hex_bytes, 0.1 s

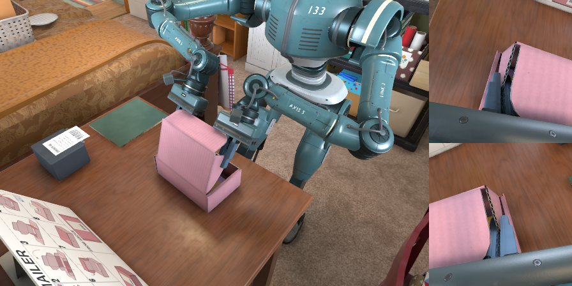R -113 587 686, -43 80 -41, -67 2 74, 3. L 24 587 558, -38 80 -46, -79 -2 62, 2. Base. Camera 724, 0 68 73, 100 0 0

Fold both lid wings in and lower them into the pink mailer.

78A81081782D9497E5F7A7837F48217CE94D815F7A800800800
